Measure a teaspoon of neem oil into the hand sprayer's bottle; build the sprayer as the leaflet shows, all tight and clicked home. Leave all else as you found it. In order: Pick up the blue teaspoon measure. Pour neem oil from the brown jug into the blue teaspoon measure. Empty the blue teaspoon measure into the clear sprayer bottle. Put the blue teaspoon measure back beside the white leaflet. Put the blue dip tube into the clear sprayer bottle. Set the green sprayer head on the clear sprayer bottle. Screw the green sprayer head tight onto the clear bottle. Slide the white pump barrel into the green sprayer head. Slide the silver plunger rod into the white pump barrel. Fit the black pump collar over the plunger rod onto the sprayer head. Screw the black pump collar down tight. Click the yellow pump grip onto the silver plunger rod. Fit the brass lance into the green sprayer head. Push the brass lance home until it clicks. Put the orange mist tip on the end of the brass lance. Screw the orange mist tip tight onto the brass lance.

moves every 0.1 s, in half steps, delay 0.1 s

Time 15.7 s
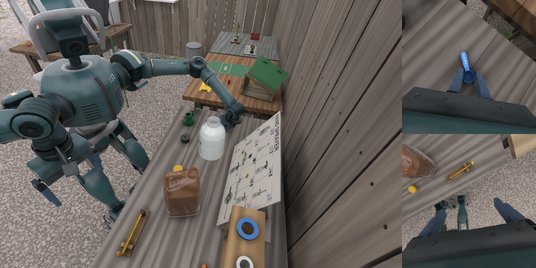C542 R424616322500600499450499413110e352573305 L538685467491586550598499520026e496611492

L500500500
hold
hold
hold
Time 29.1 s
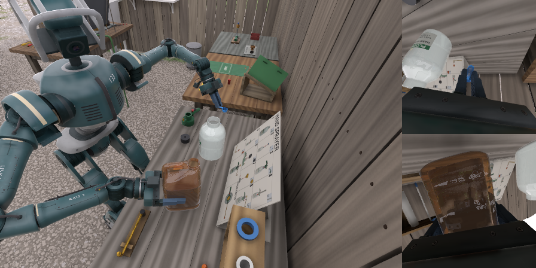C542 R489653348598515515485500599090e373628300 L524645459544579457570500572011e455607542

R500488500500500497500 L440424412500482500500
R499492501 L438440410501480501500
L439458413501482501500
L443472417500484500500e583472410
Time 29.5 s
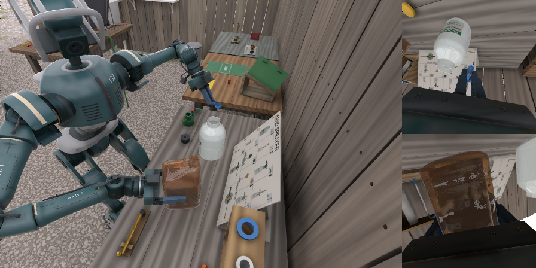C542 R489651348598514515485500599090e373627299 L512629441550579464559499581011e471605531

L450490430500486500500
R500494500500500497500 L460502444500488500500
L472510463499492501500
L483512477499494501500
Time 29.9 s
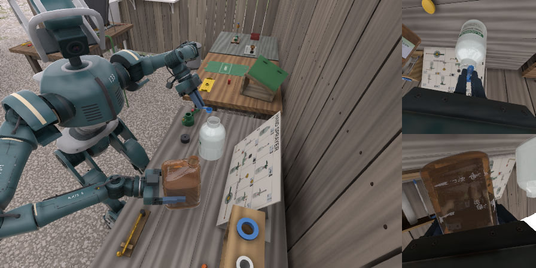C542 R489651348598514515485500599090e373627299 L502626426553579470550499586011e486600514

L493508490
hold
R499494501
hold
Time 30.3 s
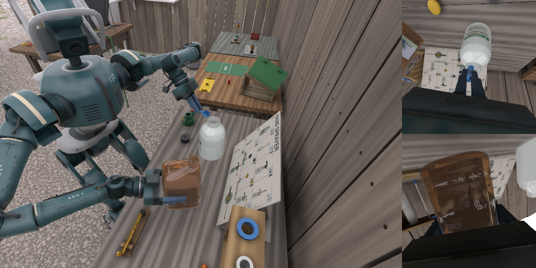C542 R489651348598514515485500599090e373627299 L500627422554579471548500588011e489600509

hold
hold
R499492501
hold
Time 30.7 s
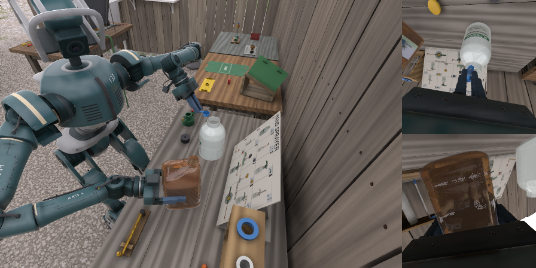C542 R489651348598514515485500599090e373627299 L500627422554579470548500588011e489600509

hold
hold
R502490504497500497500 L501502501
R506484508491500498500 L507504501
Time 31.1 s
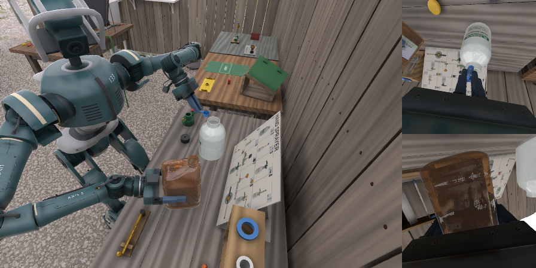C542 R489650348598514515485500599090e373627299 L500627422554579470548500588011e489600509

R513474518483498495500 L516508504
R521468525476496494500 L523510505
R527462533469496493500 L526510505
R531458537464496492500e557458506 L527510503500500497500
